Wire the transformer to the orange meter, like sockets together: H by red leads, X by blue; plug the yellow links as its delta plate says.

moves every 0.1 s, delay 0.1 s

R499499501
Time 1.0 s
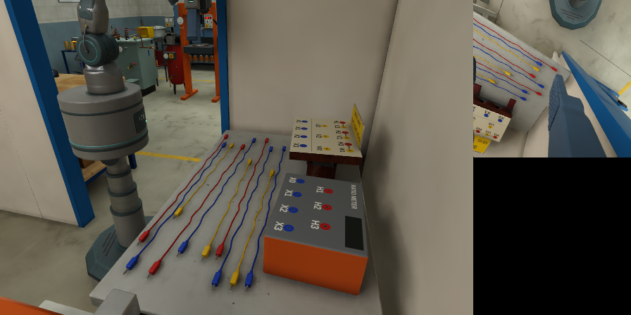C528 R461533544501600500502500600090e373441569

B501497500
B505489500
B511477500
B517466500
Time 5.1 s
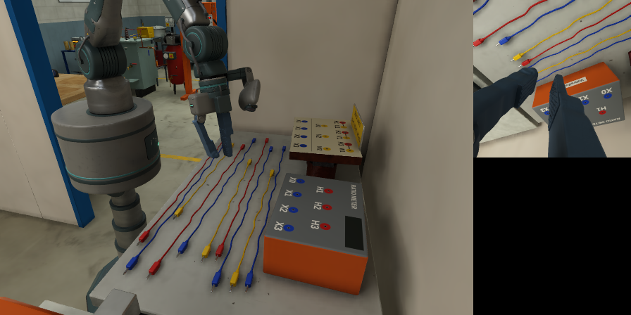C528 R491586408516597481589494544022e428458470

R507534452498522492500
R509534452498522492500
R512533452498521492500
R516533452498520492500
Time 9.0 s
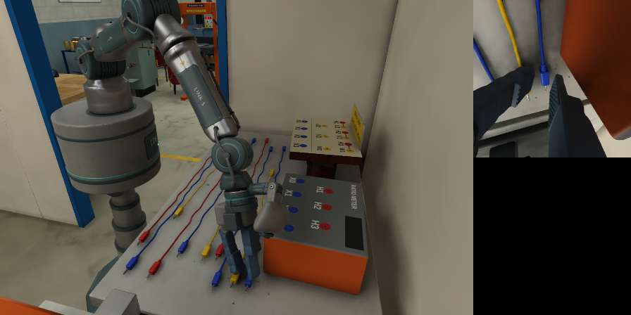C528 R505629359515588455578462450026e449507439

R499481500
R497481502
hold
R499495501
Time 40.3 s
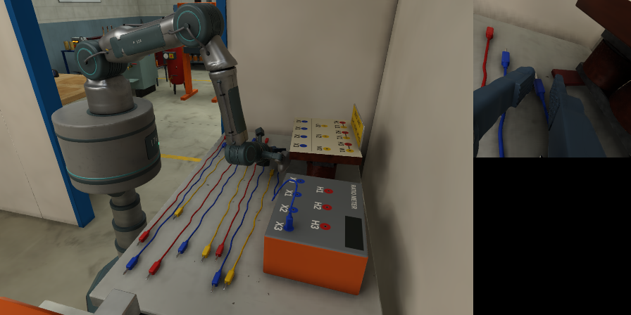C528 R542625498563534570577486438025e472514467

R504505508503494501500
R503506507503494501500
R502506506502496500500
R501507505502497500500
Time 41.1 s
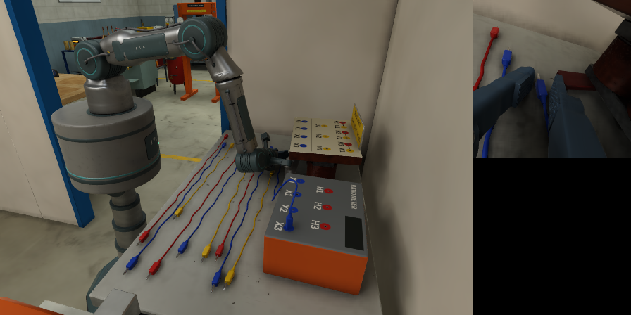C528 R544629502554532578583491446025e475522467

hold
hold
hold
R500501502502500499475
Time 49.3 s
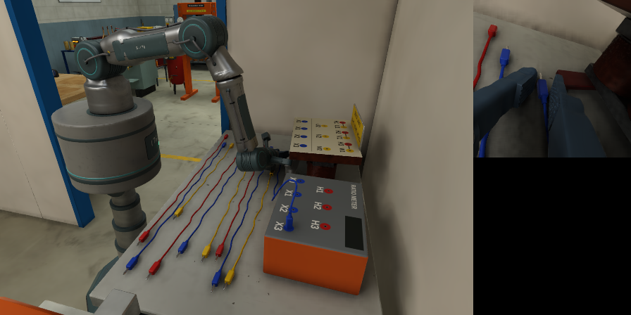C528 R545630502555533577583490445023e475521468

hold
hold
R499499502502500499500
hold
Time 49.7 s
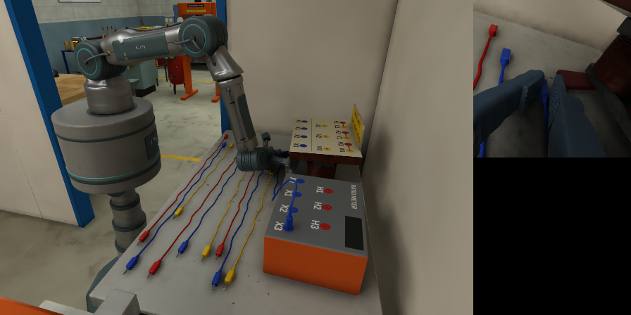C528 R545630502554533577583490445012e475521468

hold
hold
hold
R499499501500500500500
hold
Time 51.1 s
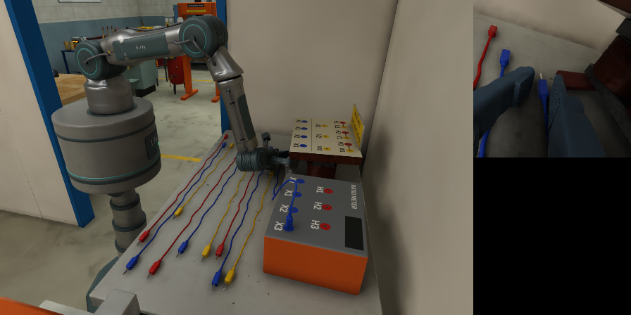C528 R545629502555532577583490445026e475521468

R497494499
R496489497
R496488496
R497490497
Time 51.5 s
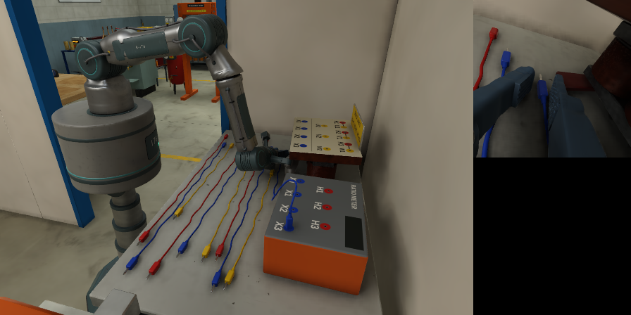C528 R544628502555532577583490445026e474520467

hold
hold
hold
hold
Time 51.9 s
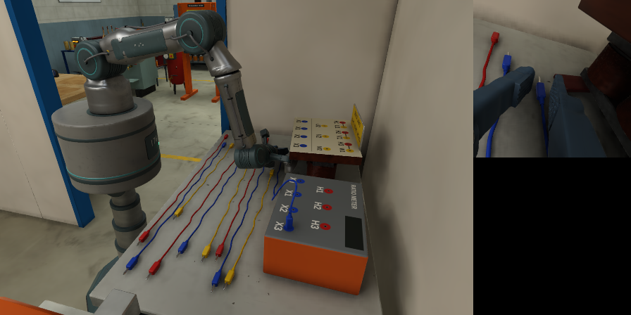C528 R543626501555532577583490445026e474518467

R500501502500500500496
R501503503
R501504504
R501504504
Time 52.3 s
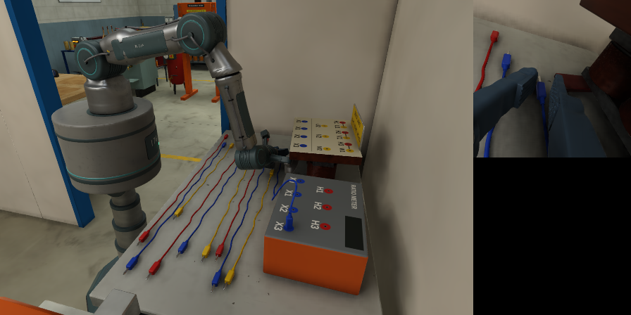C528 R544627501555532578583490445022e474519467

R501505504
R501505503
R500504502
R499502502
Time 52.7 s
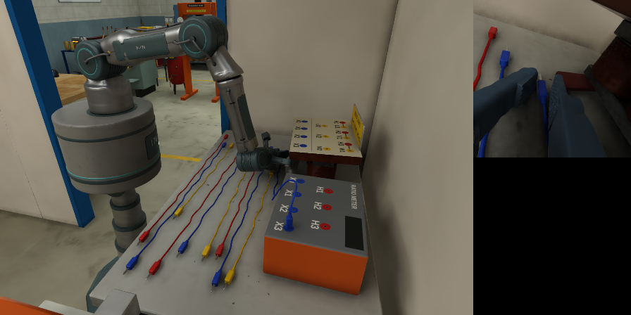C528 R545629502555532578583490445022e475521468

hold
hold
hold
hold
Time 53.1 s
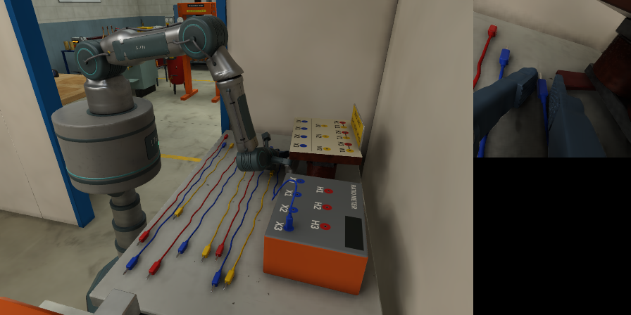C528 R545630502555533577583490445022e475521468

R499499502501500499478
hold
hold
hold
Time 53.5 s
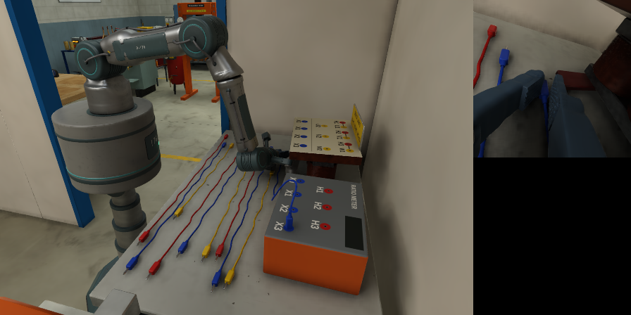C528 R545630502555533577583490445012e475521468

hold
hold
R498499502501499500515
hold
R499499501501500499500
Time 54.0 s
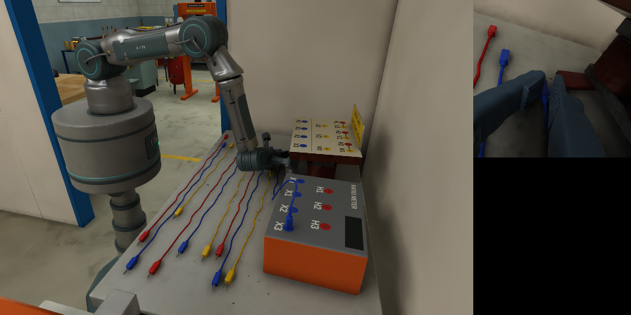C528 R545630502554533577583490446011e475521468

hold
hold
hold
hold
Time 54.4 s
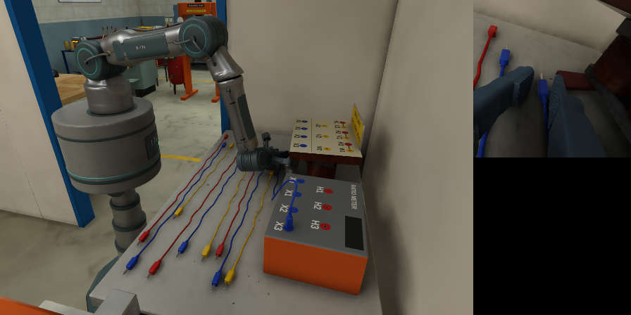C528 R545629502555532577583490445027e475522468

hold
R498496500
R497491499
R496488497
R496489497
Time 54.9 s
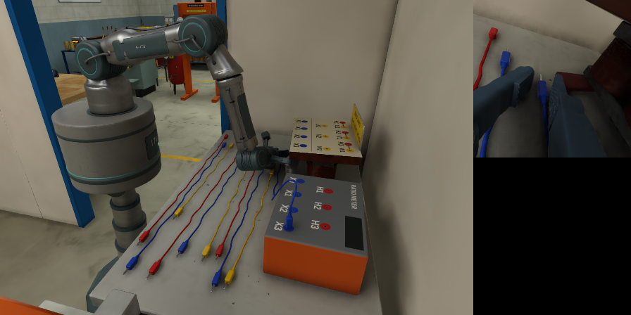C528 R544628502555532577583490445027e475520468

R497492498
hold
hold
hold
R500501502500500500496
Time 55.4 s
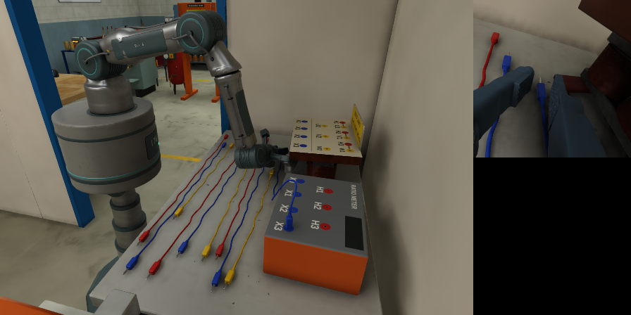C528 R544626501555532578583490445027e474518467

R501503503
R502505503
R502505503
R501505503
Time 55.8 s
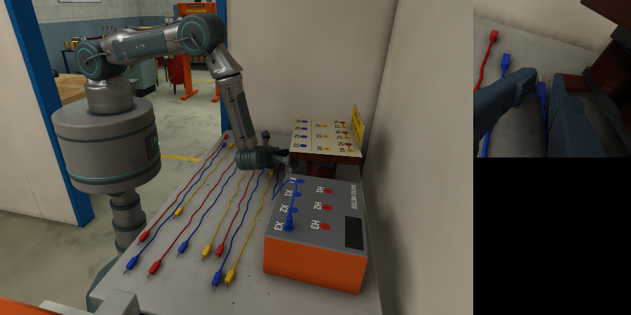C528 R544627501554532578583490445023e474520467

R500504504
R500503503
R500502502
hold
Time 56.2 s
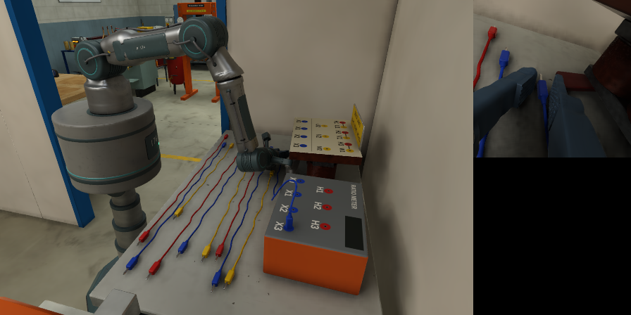C528 R545629502555532577583490445023e475522468

hold
hold
R499500502501500499477
hold
hold
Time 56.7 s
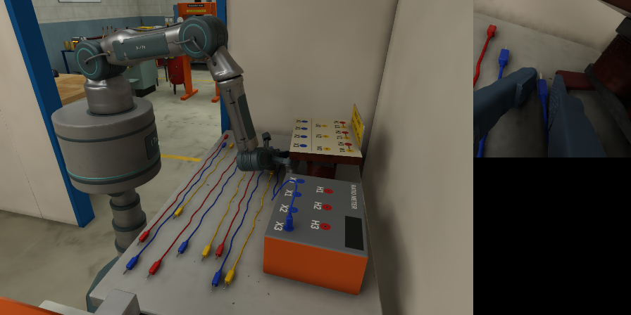C528 R545630502555533577583490445023e475521468

hold
hold
hold
hold
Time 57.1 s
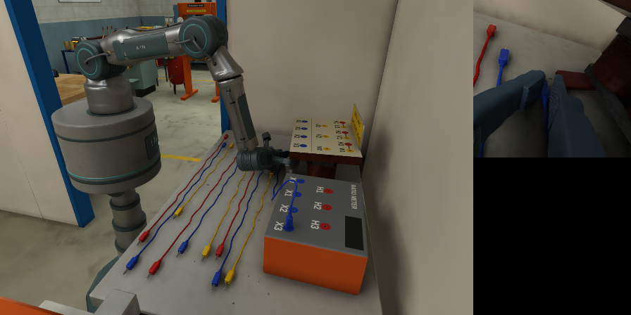C528 R545630502555533577583490445011e475521468

hold
R499499501500500500500
hold
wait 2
R499499501500500500515
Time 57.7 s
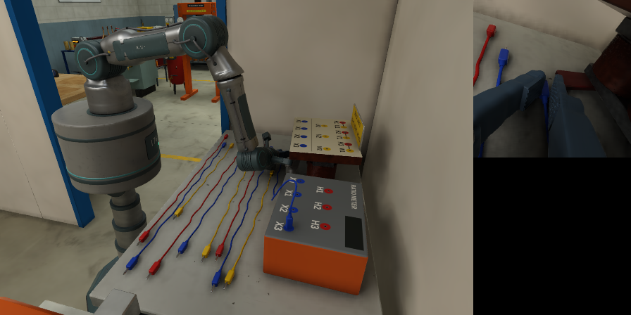C528 R545630502555533577583490445011e475521468

R498499501501499500500
R498499501501499499500
hold
R499499501
hold
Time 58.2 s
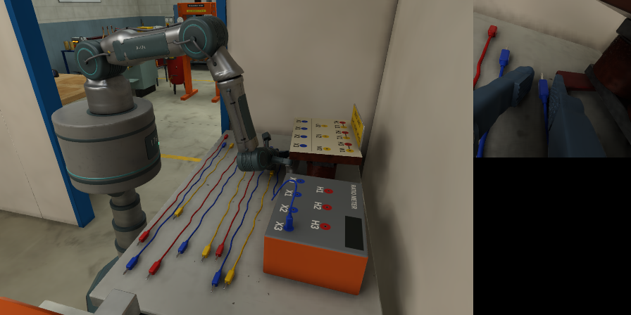C528 R545630502554533577583490446027e475522468

hold
hold
R498497500
R497492498
R497488497
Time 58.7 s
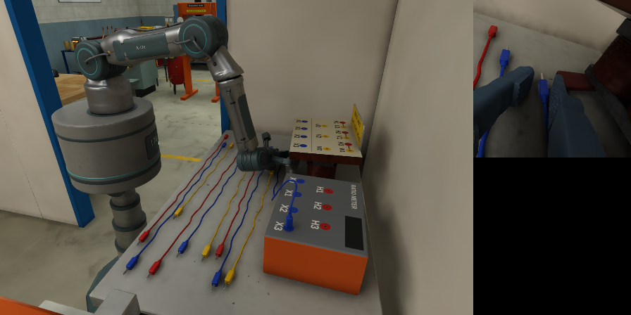C528 R545629502554532577583490446027e475521468

R497488497
R497491498
hold
hold
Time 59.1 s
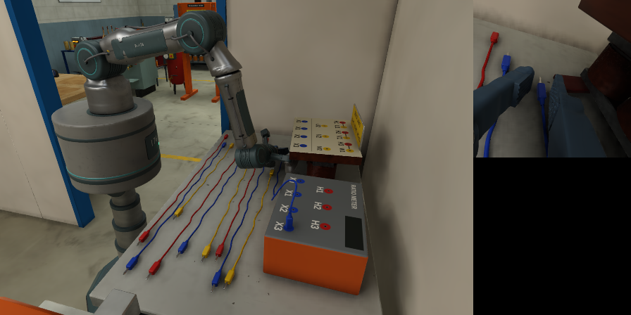C528 R544625501555532578583490446027e474518467

hold
R501501502500500500496
R502504503
R502505504
R501505503
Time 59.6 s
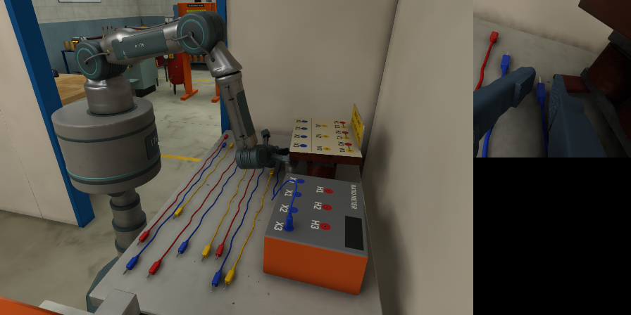C528 R544626501554532578583490446022e474519467

R501505503
R500505503
R500503503
R500502502
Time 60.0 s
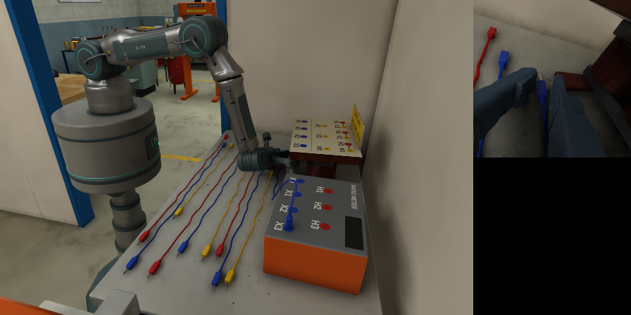C528 R545629502554532578583490446023e475522468

R500501502
hold
hold
hold
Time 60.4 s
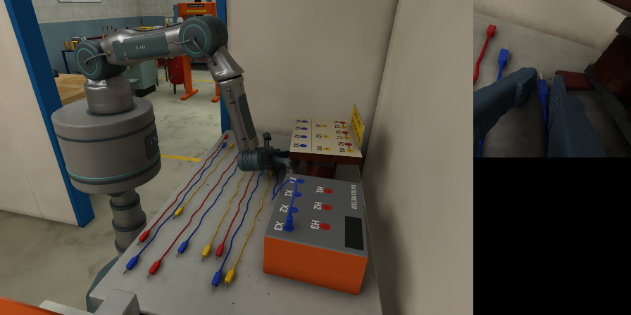C528 R545630502554533577583490445023e475522468

R499499502502500499477
hold
hold
R499500501501499499500
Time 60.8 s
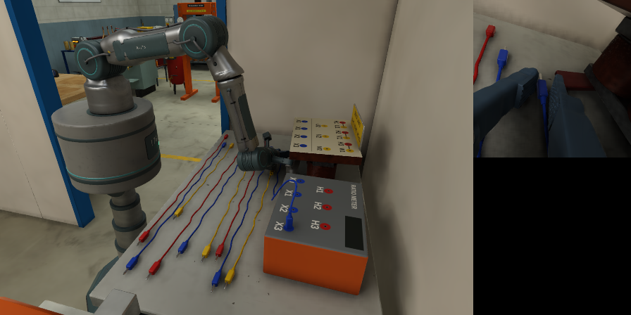C528 R546630502555533577583491445014e475522468

hold
hold
hold
hold
R494494500
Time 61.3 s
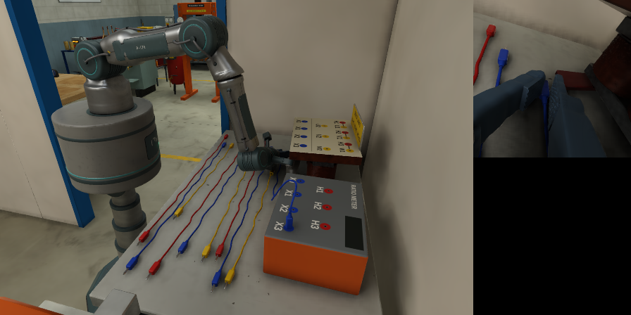C528 R545630502554533577583491445012e475522468

R487488499
R473483499
R461481501
R448481503
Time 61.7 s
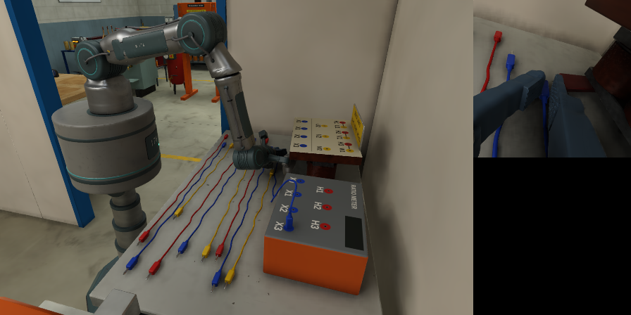C528 R540626502555532577583490445012e473517467

R439482505
R435482506500498501500
R434482507499496502500
R434481506497491506500
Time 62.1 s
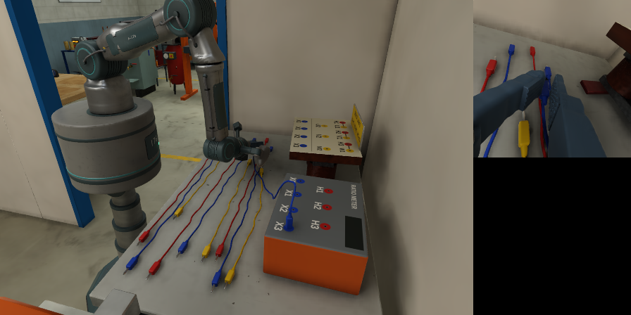C528 R517619503555532577583490445012e467506462

R434479504494486509500
R441473500491484511500
R451468496489484512500
R470461488487484512500
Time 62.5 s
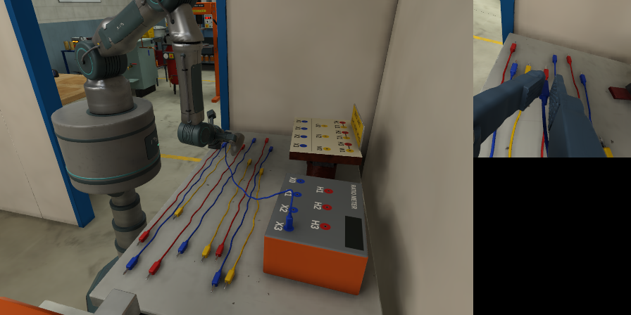C528 R492611505540543581591496458012e456489459

R489457482486485511500
R508456477483486511500
R520457474480486510500
R530459473477487509500
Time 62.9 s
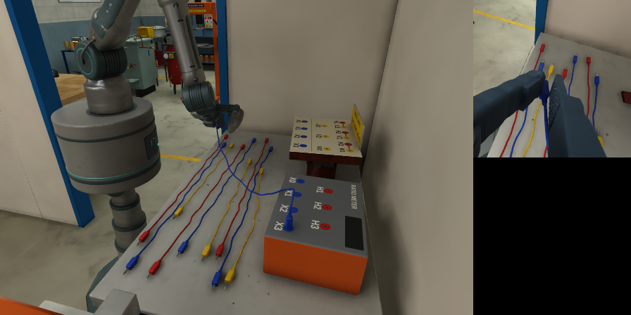C528 R485595498515563576597505477012e443468471

R535461472475488507500
R539463472474490504500
R542464471473491501500
R545467471473492498500
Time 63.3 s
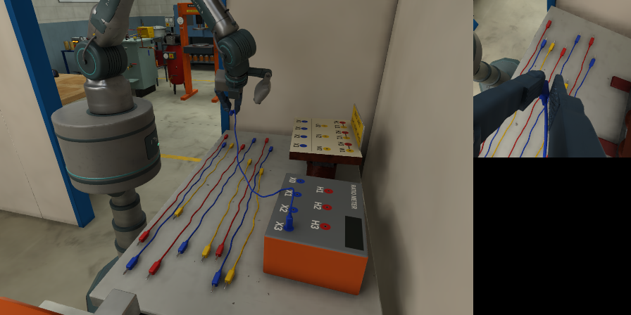C528 R498579486495585552599511491012e439459483

R548469472473492496500
R551472472473493493500
R554475473474493491500
R555485474476494489500
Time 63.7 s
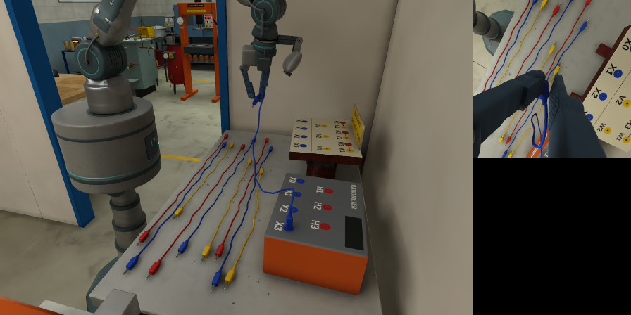C528 R518566474495599516600506499012e441459491

R554497476479494488500
R547518479481494488500
R539533482483494487500
R526542485486495488500
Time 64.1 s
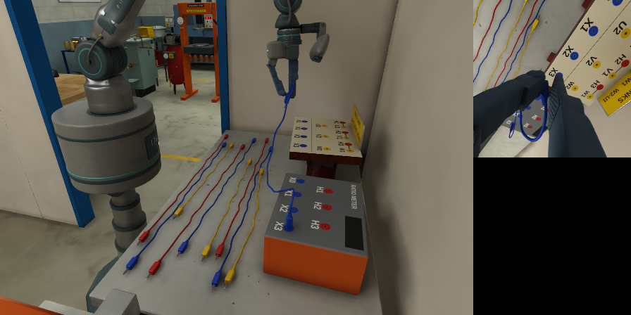C528 R539565463509599486599492507012e448464494

R516541488489496490500
R508534491492496492500
R505525493495497495500
R502516495497498497500
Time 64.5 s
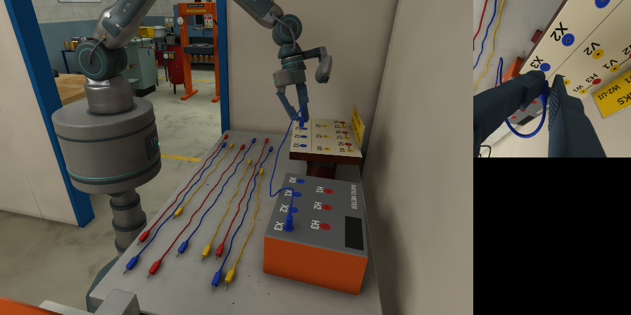C528 R548581458523593470597481515012e455469494

R500510497
hold
R499500500500500499500
hold
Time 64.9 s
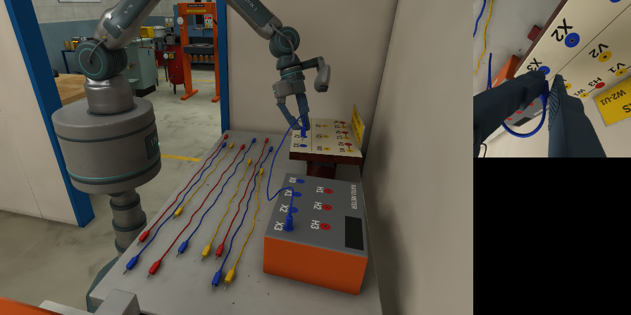C528 R549586456526591468596479517012e457471494

hold
hold
R500503500
R502507499
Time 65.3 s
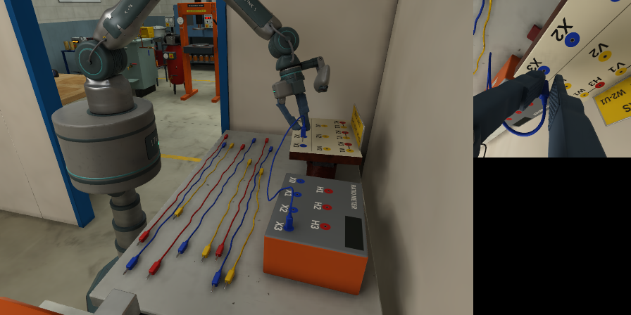C528 R549586456526591469596478517012e456471493

R503508497
R502505497
R499504498
R498504500
